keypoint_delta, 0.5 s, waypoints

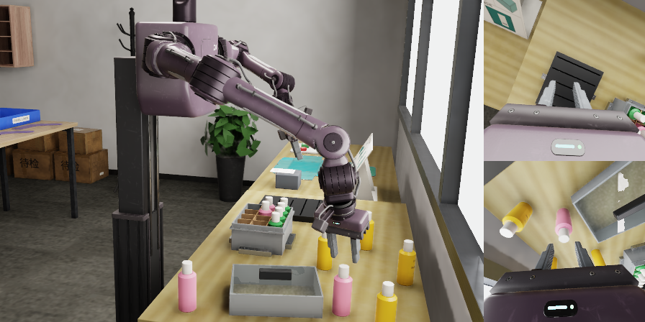R 245 475 1126, 19 94 28, -83 1 55, 42. L 218 415 1911, 34 94 2, 9 -1 -100, 35. Base. Camera 624, 0 23 97, 100 -2 0

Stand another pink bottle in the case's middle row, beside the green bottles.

R501524500499501501499501501 L500500499502500502501500501 B500500500
